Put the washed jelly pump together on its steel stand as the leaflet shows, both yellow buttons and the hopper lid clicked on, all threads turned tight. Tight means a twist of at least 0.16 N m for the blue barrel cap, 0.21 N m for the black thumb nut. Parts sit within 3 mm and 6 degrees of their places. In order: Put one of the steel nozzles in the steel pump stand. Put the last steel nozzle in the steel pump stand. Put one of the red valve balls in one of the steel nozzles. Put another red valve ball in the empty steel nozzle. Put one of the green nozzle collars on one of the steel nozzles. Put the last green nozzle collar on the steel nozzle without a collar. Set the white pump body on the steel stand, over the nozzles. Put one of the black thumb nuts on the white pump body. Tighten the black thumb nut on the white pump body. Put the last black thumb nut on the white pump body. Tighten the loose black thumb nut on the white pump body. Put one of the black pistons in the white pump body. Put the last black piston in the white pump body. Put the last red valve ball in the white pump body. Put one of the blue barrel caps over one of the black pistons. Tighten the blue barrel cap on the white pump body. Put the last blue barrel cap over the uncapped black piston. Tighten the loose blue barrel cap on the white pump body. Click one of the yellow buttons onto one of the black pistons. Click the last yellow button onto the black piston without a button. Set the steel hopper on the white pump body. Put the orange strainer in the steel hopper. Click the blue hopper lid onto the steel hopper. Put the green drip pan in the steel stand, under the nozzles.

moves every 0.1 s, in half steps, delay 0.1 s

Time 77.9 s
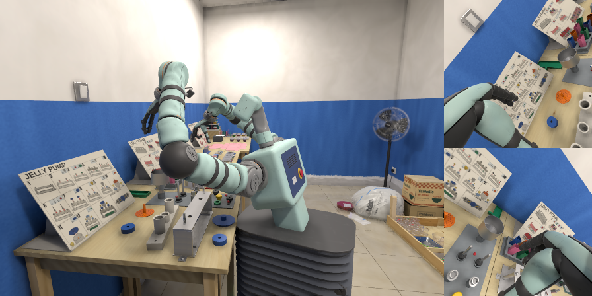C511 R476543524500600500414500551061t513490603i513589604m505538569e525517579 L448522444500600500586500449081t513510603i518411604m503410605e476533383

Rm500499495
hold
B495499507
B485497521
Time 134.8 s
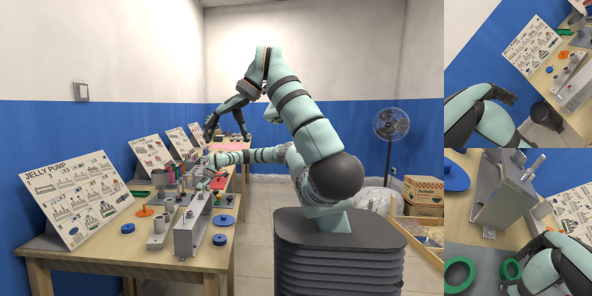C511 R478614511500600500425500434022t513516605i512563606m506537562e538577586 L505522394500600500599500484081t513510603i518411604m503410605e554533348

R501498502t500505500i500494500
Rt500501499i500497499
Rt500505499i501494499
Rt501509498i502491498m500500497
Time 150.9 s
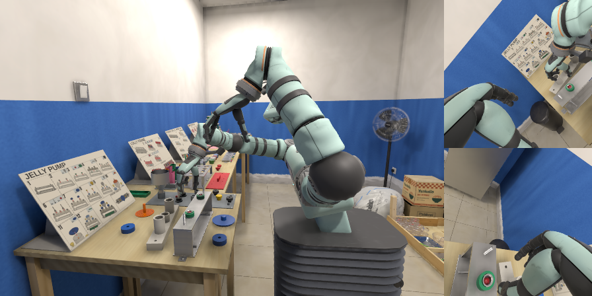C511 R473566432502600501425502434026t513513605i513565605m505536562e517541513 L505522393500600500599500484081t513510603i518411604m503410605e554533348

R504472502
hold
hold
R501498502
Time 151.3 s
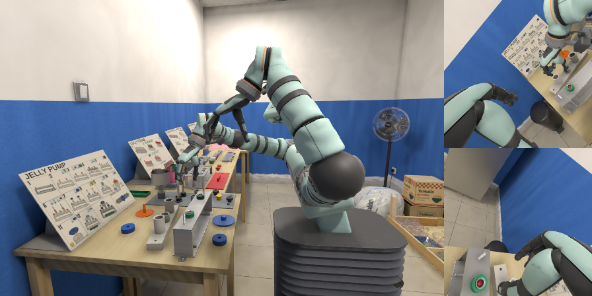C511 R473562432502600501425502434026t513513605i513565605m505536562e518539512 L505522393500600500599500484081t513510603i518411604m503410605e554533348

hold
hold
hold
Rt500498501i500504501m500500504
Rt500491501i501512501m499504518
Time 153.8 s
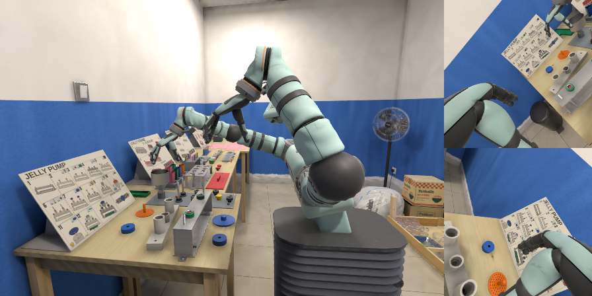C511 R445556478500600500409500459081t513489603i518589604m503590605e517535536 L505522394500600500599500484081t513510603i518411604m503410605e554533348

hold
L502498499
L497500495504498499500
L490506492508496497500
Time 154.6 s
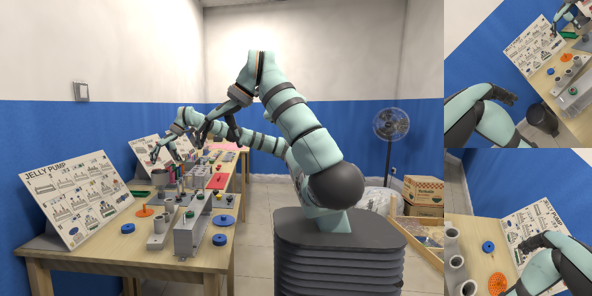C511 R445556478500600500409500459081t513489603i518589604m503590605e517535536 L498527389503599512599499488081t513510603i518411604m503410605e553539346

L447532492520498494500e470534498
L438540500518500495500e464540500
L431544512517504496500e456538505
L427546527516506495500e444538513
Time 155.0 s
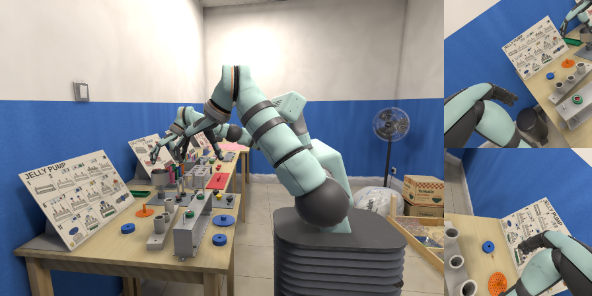C511 R445556478500600500409500459081t513489603i518589604m503590605e517535536 L484536390508596526599495487081t513510603i518411604m503410605e545546346

L423548543514508496500e435536521
L422546560509510499500e432526528
L424544574503512501500e432516535
L430538586499514503500e430502543
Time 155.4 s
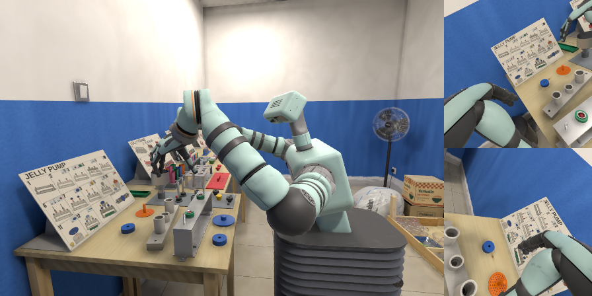C511 R445555478500600500409500459081t513489603i518589604m503590605e517535536 L467546401514594531597493479081t513510603i518411604m503410605e532550351

L435536595494516506500e430496550
L443528595489516509500e437490550
L453520593486516512500e447478551
L460516586484514513500e453474552
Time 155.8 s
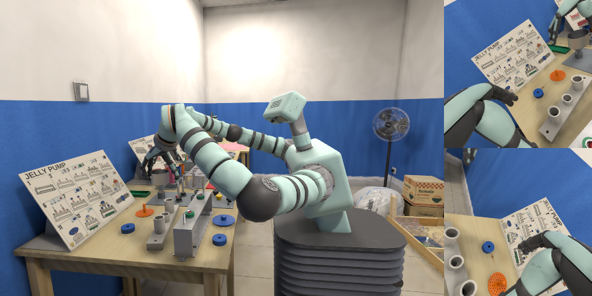C511 R445556478500600500409500459081t513489603i518589604m503590605e517536536 L453555421514597521594494467081t513510603i518411604m503410605e518548362

L470502575483512514500e463462550
L478506565481510515500e469468547
L480502554484510515500e476472540
L483498540487508513500e480476532
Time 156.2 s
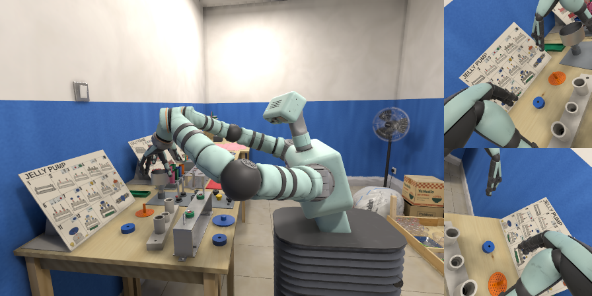C511 R445555478500600500409500459081t513489603i518589604m503590605e517535536 L447556435505600507591498460081t513510603i518411604m503410605e512540372

L490496528488506510500e488482525
R504496502e499500496 L496496519491504508500e492486520
Re497506495 L500496512e495494510
hold
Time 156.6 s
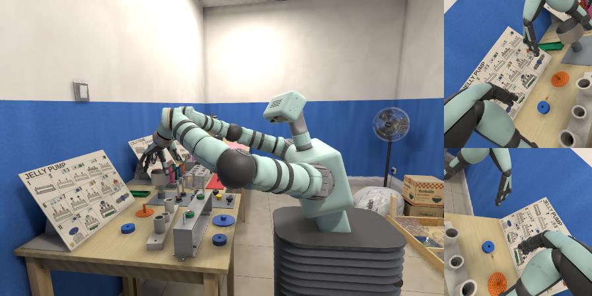C511 R445556478500600500409500459081t513489603i518589604m503590605e517535536 L444556439500600500590500457081t513510603i518411604m503410605e511536375

hold
hold
hold
hold
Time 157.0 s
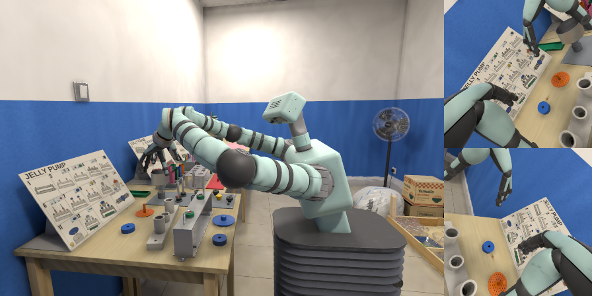C511 R445555478500600500409500459081t513489603i518589604m503590605e517535536 L444556439500600500590500457081t513510603i518411604m503410605e511536375

hold
L504494502
L505494504
L505494504
hold
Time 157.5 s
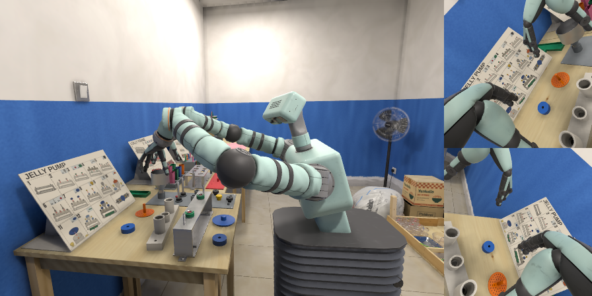C511 R445556478500600500409500459081t513489603i518589604m503590605e517535536 L444556439500600500590500457081t513510603i518411604m503410605e511536375

hold
hold
hold
R504522502t500508501i500494501m500496500 L503522501t500497501i500503501m500504500
R504552502t500514501i500489501m500491500 L503552501t500491501i500509501m500509500
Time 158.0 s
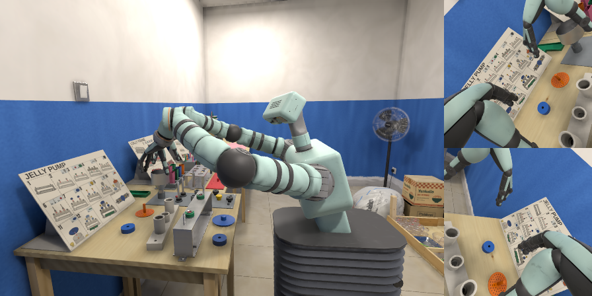C511 R445558478500600500409500459081t513491604i518587605m503589605e517537537 L445558439500600500590500457081t513510603i518412604m503411605e511537375

R504584502t500515501i500487501m500488500 L501584502t500488501i500511501m500512500
R503606501t500511500i500489500m500488500 L501606502t500488500i500512500m500512500
R504614502i500496500m500489500 L503614501t500490500i500510500m500511500
R504610502i500497500m500495500 L504610499498500501500t500490500m500504500
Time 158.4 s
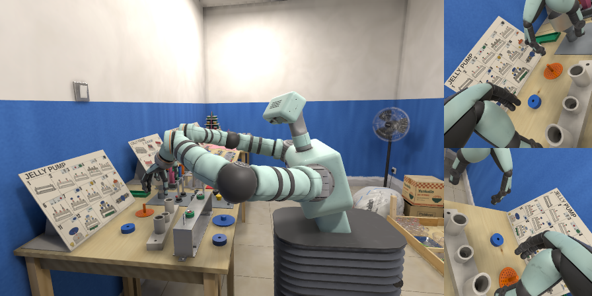C511 R445580478500600500409500459055t513507604i518573606m504574605e515549543 L444580439500600500590500457057t513496605i518426606m504426605e511546371

R506586501t500503500i500500499m500501500 L506586501t500498500i500501500m500501500
R506558501500498500500t500507500i500497500m500501500 L504560502t500494500i500503500m500502500
R504528502t500501500i500501500m500499500 L504530502t501482498i500512499m500508499
Rt500498500i500499500m500497500 Lt500497500i500502500m500501500
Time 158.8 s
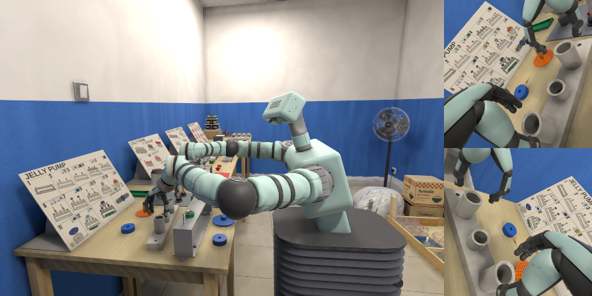C511 R445594478500600500409500458049t513511604i517572605m504573605e514557545 L445595439500600500590500457042t513486605i518433606m504430605e511552369

R504498502t500497500i500499500 Lt500506500i500497500m500499500
hold
hold
hold
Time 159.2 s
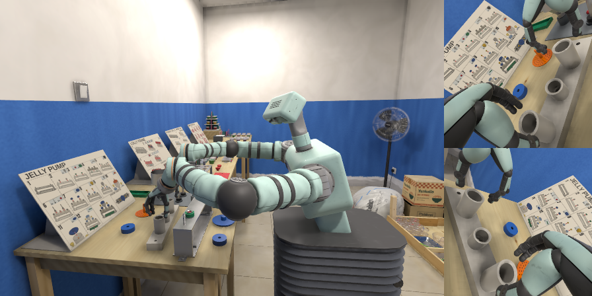C511 R445594478500600500409500458050t513508604i517571605m504571605e514557545 L445595439500600500590500457049t513491605i518430606m504429605e511552369

R503512501500502500500 L501512502i500499500
R501528502t500503500i500497500m500497500 L501526502t500497500i500502500m500503500
R501534502i500498500m500499500 L502532503502500499500t500496500m500501500
R504528502t501513499i500492499m500496499 L502526503t500487499i500508500m500504500
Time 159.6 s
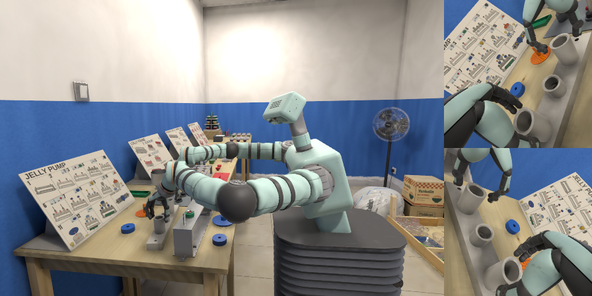C511 R445599478500600500409500459047t513510604i517569605m504570605e514559545 L444599439500600500590500457047t513491605i518431606m504431605e511554369

R504514502t500501500i500499500m500499500 L503514501t500499500i500501500m500501500
Rt500511498i500492499m500495499 Lt500489499i500508499m500505500
Rt499497500i500501500m500498500 Lt500503500i500499500m500501500
Rt500498500i500498500m500498500 Lt500502500i500503500m500502500
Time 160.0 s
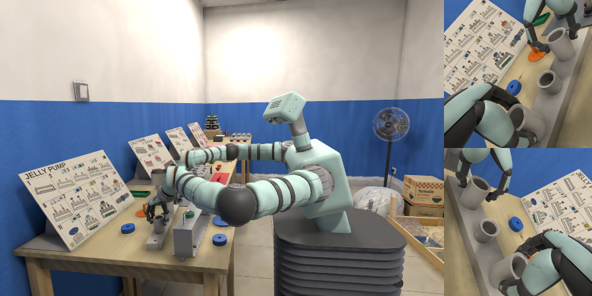C511 R445602478500600500409500459036t513516604i517564605m504566605e514561545 L445602439500600500590500457036t513484604i518436605m504434605e511556369

Ri500501501m500496501 Li500501500m500505500
Li500501500
Ri500501500m500495500 Lm500505500
Ri500499500m500499500 L504496502t500495500i500504500m500501500
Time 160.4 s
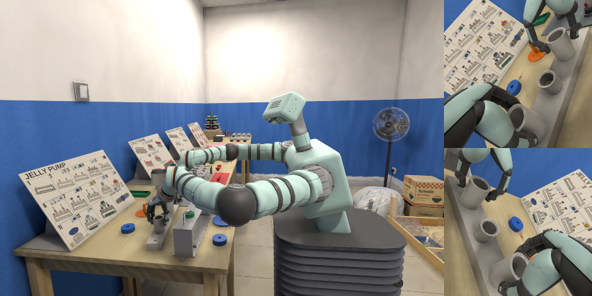C511 R445602478500600500409500459038t513513604i517565606m504562606e514561545 L444602439500600500590500457037t513486604i518436605m504438605e511556369

Rt501511499i500492499m500496499 Lt501484497i500511498m500504498
Rt501522496i500485497m500493498 Lt502475494i499516496m500507498
Rt502529492i500481495m500490497 Lt502475493i499516495m500508497
Rm500490496 Lt502475492i499517495m500510497
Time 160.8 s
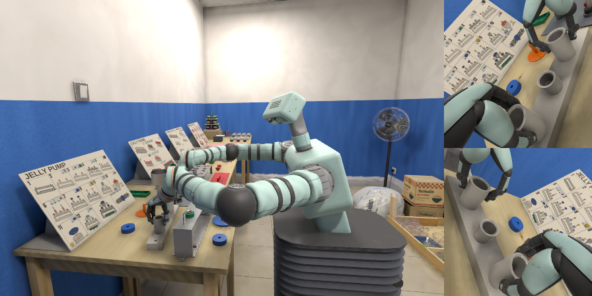C511 R445602478500600500409500459032t513517604i518561605m503561605e514561545 L445602439500600500590500457032t513483604i518439605m503439605e511556369

Rt502529490i499480494m500487496
Lt502475493
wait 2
R504480502 L503478501t502474492i499518495
R504460502 L503458501
R504440502e500466493 L503440501t502472490i499519494m501510497
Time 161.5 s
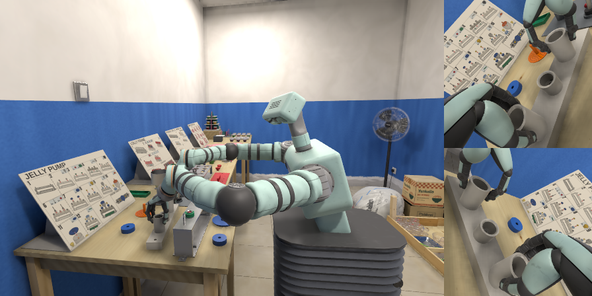C511 R445599478500600500409500459031t513518604i518561605m503561605e514559545 L444599439500600500590500457031t513483604i517439605m503439605e511554369

R507428503 L507428500t502471490
R511420502500502500500 L510420501m501511497
R513420501 L509420499498502501500e499464510
R516420499 L512420497
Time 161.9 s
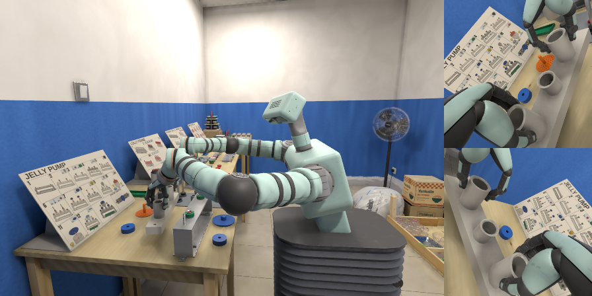C511 R446583478500600500409500460031t513518604i518561605m503561605e515550544 L445583439500600500590500456031t513483604i517439605m504439605e512547370

R521420499500502500500 L518420498500502500500
R528422496500504500500 L526422495500504500500
R539426494500504500500 L533426493500504500500
R556438490501506502500 L546438489500506500500
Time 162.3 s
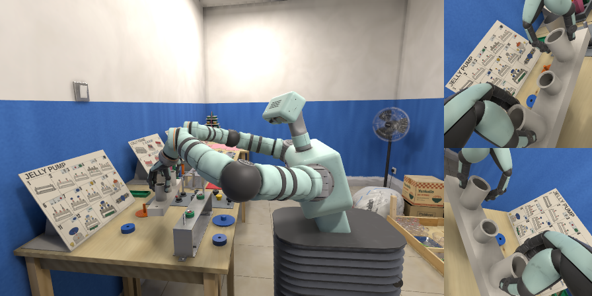C511 R452567477500600500408501462031t513518604i518561605m503561605e517540544 L450567438500600500589500454031t513483604i517439605m504439605e515540369

R569454488500508500500 L556452487499508498500
R577472486500510500500 L565472486499508498500
R581488485500510500500 L569488486500510500500
R578498485499508498500 L567498485500510500500
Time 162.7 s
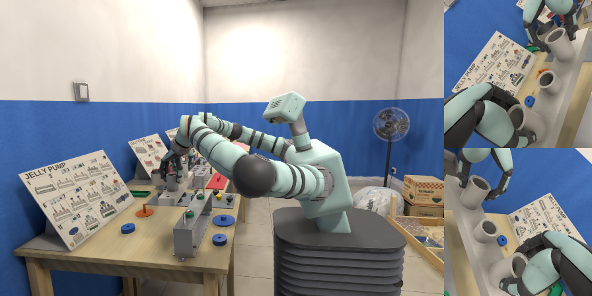C511 R467562473499600500405499468031t513518604i518561605m503561605e520533548 L463562435499600500586500448031t513483604i517439605m504439605e522537362

R571502487499508498500 L558502486499508498500
R552508492 L542508492499506498500
R533512495502504499500 L528512496
R516508499 L515508497
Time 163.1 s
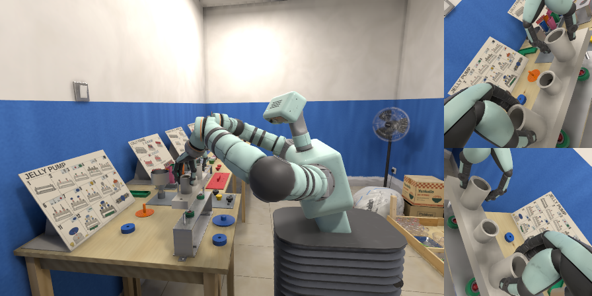C511 R478564471499600500404500472031t513518604i518561605m503561605e522529549 L473564432499600500583500445031t513483604i517439605m504439605e528537357

hold
R504496502
hold
R505498504 L504498502
R505506504 L504508502502502499500
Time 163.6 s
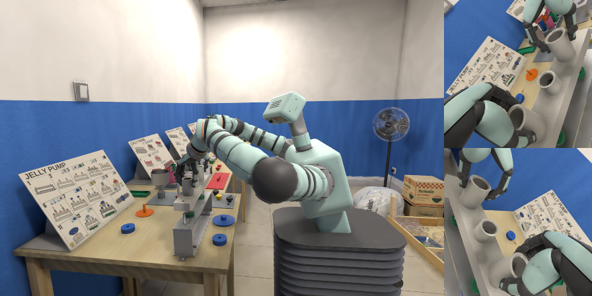C511 R479565471500600501404500472031t513518604i518561605m503561605e522529549 L473564432500600500583500445031t513483604i517439605m504439605e529537357

R507514503 L504516502
R504512502 L503514501
R504506502500502500500 L503508501
R504504502 L503504501
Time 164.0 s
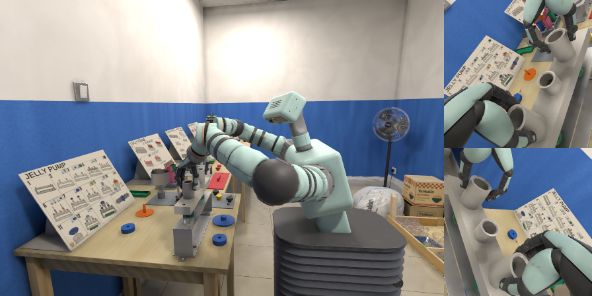C511 R479568471500600501404500473031t513518604i518561605m503561605e521530549 L473568432501600501583500444031t513483604i517439605m504439605e529538356

R504502502500500500500 L504502502
R502500503
Rt500529490m502487496
R504496502
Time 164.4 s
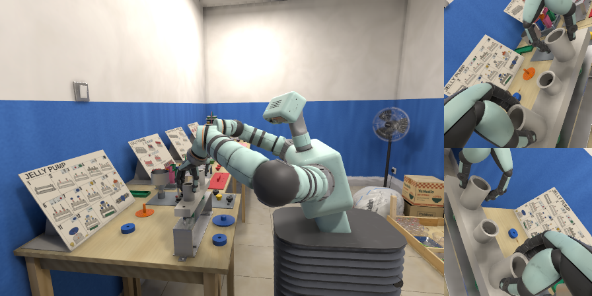C511 R479569471500600501404501473031t513518604i518561605m503561605e521531549 L473569432500600500583500444031t513483604i517439605m504439605e529539356

L503496501
R504498502 L503498501
R504510502 L503510501
R503522501 L503522501
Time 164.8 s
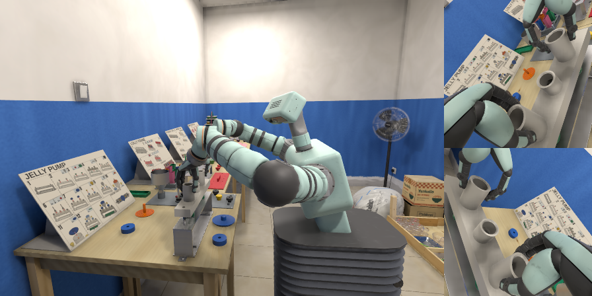C511 R479570471500600501404501473031t513518604i518561605m504561606e521532549 L473570432501600501583500444031t513483604i517439605m504439605e529539356

R503524501 L503524501
R504520502 L503520501
R505518504 L504518502
R505516504 L504516502
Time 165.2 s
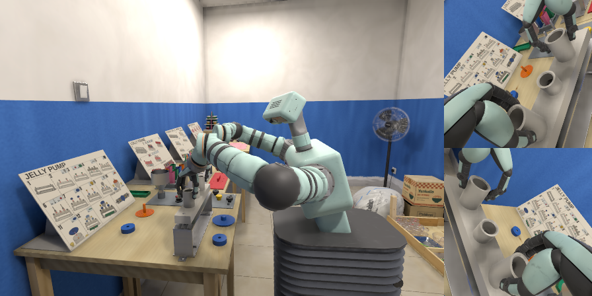C511 R479575471500600501404501473031t513518604i518561605m504561606e520534550 L473575432501600501583500444031t513483604i517439605m504439605e530540355

R504508502 L504508502t501471490
hold
hold
R504498502t500515496i499490498m500493498 L503498501t500485497i500510498m500506499
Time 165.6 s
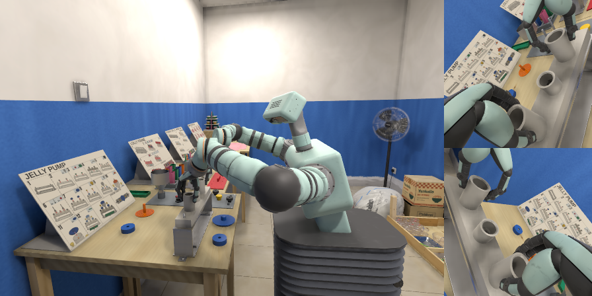C511 R479578471500600501404500473032t513517604i518561605m504561606e519536550 L473578432500600501583500444032t513483604i517439605m503439605e530541355

Rt500501500i500499500m500499500 Lt501500500i500501500m500501500
Rt500499500i500501500m500501500 Lt500501500i500499500m500499500
Rt500499500i500501500m500502500 Lt500501500i500499500m500498500
Rt500499500i500502500m500502500 Lt500501500i500498500m500498500
Rt500498500i500502500m500502500 Lt500502500i500498500m500497500
Rt500491500i500508500m500507500 Lt500508500i500492500m500494500
Rt500493500i500507500m500505500 Lt500506500i500493500
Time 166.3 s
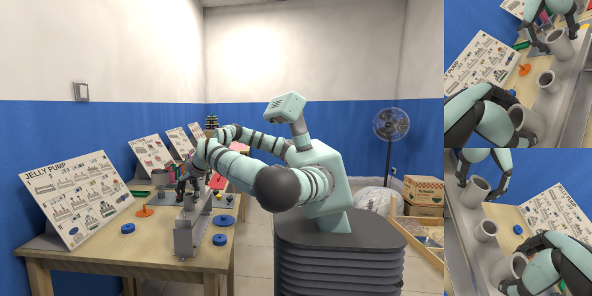C511 R480578471500600501404501473038t513514605i518565606m504565606e519536550 L473578432501600500583500444038t513486604i518435605m503435606e530541355

Rt500496500i499503500m499503499 Lt500503500i500497500
hold
Rt500501500
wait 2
R503472501 L501470502
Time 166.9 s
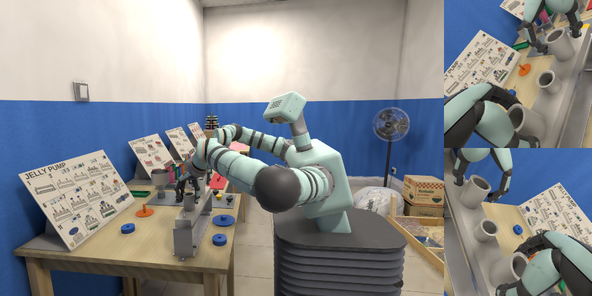C511 R480578471500600501404501473047t513509605i517570606m503569605e519536550 L473578432501600500583500444047t513491604i518430605m503431606e530541355

R504448507 L504442507
R515438538500502500500 L517424530500498500500
R527438571500506500500 L529420560500494500500t500497500i500503500m500503500
R536444599500508500500 L542444594498492501500t500495500m500502500e446466559
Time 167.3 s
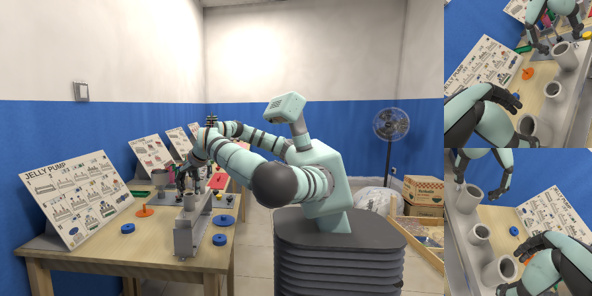C511 R481568476500600501403501474047t513510605i517570606m503569605e524529557 L475566436501600501583500445047t513491604i518431605m503431606e525537360

R540452612500510500500 L554478615498490501500t501486498i500508499m500505499
R542458616500512500500 L558500622500488500500t500497500i500502500m500502500
R544460615502512499500 L557512620502488499500t500503500i500499500
R544462615502510499500 L556520619502490499500m500499500
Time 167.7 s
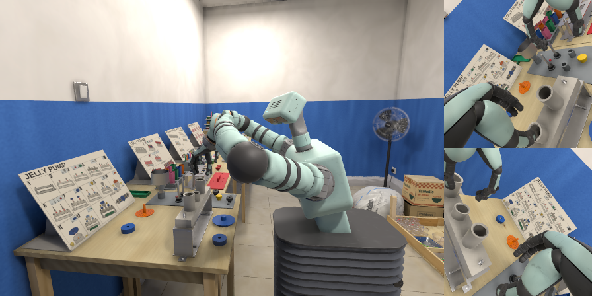C511 R489559500499600500402499482047t513510605i517570606m503569605e539525577 L486563461501600500588499452035t513483604i518436605m503435605e512529379

R544464615501510497500 L557526616501490502500
R543466617501510497500 L556532614501490502500
R543466617502510499500 L553540611502490499500
R543466613502512499500 L551548603502490499500
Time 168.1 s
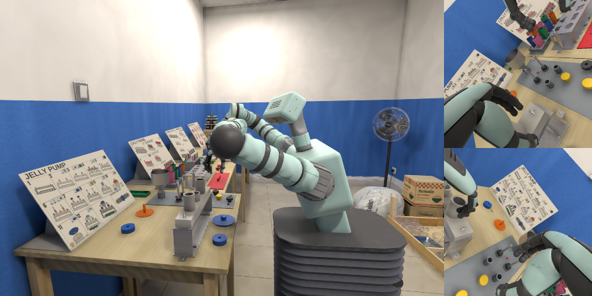C511 R498551525500600500401500489047t513510605i517570606m503569605e560527593 L498570487500600499591500459041t513488604i518434605m503434605e505522407

R542466611502512499500 L548558595503490501500
R542468611502510499500 L540572584503492501500
R541470610502510499500 L534582571502494499500
R540472608502510499500 L527592552502496499500e490558580
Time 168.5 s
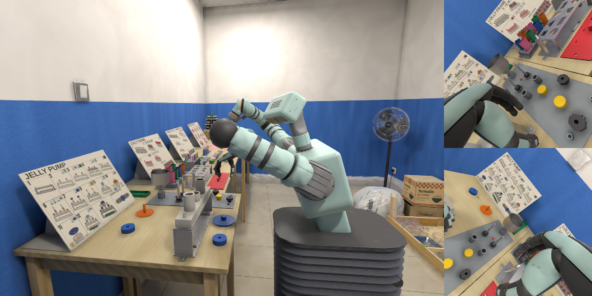C511 R507545550500600499400500497047t513510605i517570606m503569605e581531600 L507584507500600499594499465041t513488604i518434605m503434605e505525433

R540472605502510499500 L519596536503496501500e490566561
R538476602502510499500 L509582518e490560540
R538482595500510500500 L505558504
R530494576502508499500 L502532499
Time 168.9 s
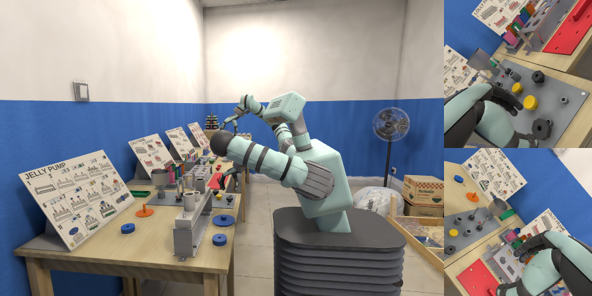C511 R515540573500600499400500504047t513510605i517570606m503569605e596535602 L510604514500600499595500468041t513488604i518434605m503434605e503536443

R521500551
R511502524502502499500
L501498497
hold
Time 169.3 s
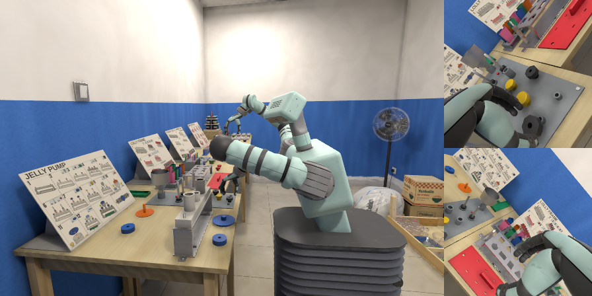C511 R519541583500600499400500507047t513510605i517570606m503569605e601536602 L510606515500600500595500467041t513488604i518434605m503434605e503537443

hold
hold
hold
R502496496 L501496494
R501496494
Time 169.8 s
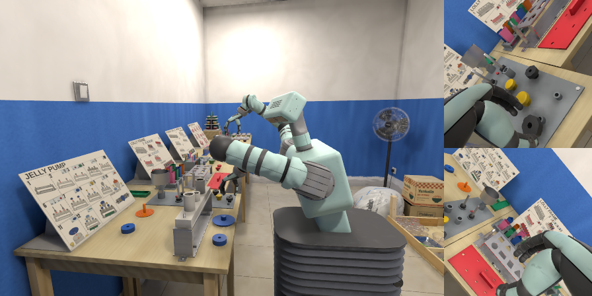C511 R519541583500600499400500507047t513510605i517570606m503569605e601536602 L510606515500600500595500467041t513488604i518434605m503434605e503537443

L499496496
R502496496
R502496496
hold
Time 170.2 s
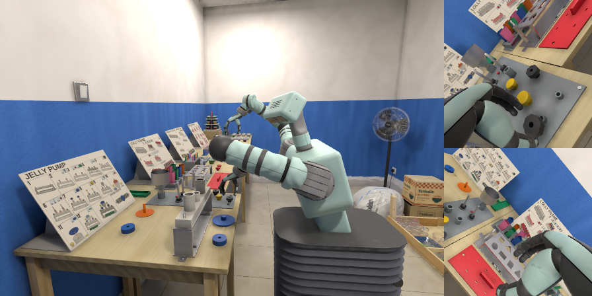C511 R518541583500600500400500507047t513510605i517570606m503569605e601536602 L510606514500600500595500468041t513488604i518434605m503434605e503537442

L503502498
L504514499
L503522501t500496500i500504500m500504500
L502522499t500495500i500503500m500501500
L502516496t500498500i500501500m500501500
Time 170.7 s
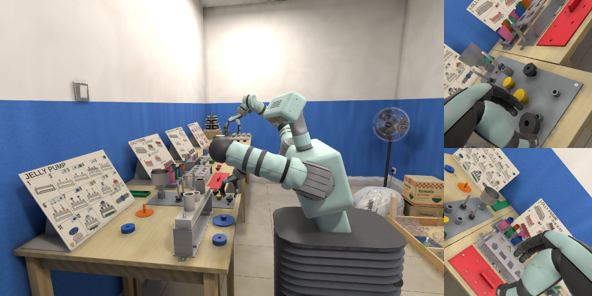C511 R518541583500600500400500507047t513510605i517570606m503569605e601536602 L510610514500600500595500467038t513486604i518435605m503436605e502540443

L502506496t500498500i500501500m500501500
Lt500493499i500505499m500503499
Lt500497500i500504500m500504500
Lt500497500i500504500m500504500
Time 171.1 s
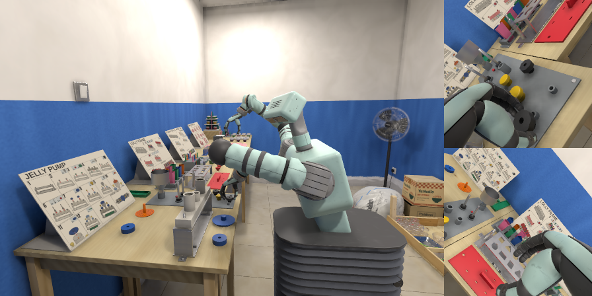C511 R518541583500600500400500507047t513510605i517570606m503569605e601536602 L510612514500600500595500468030t513481604i517439605m503438605e502541444

Lt500497501i500503501m500504501
Li500504500m500504500
Lt500502500i500499500m500505500
Lt500498500i500502500m500501500
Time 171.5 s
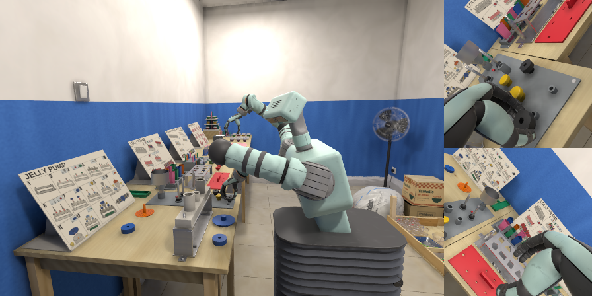C511 R518541583500600500400500507047t513510605i517570606m503569605e601536602 L510612514500600500595500467026t513480605i518441606m503442605e502541443

Lt500492498i500505499m500501499
Lt501487497i500508498m500501499
Lm500502499
Lm500503499
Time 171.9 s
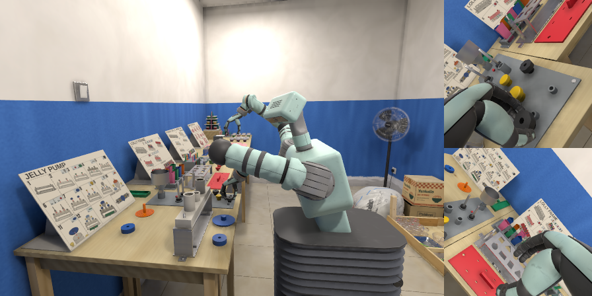C511 R518541583500600499400500507047t513510605i517570606m503569605e601536602 L510612514500600500595500467025t513479604i518442605m503442605e502541443

hold
Li499508498
hold
L502494499t501489497
L501478497i500509498
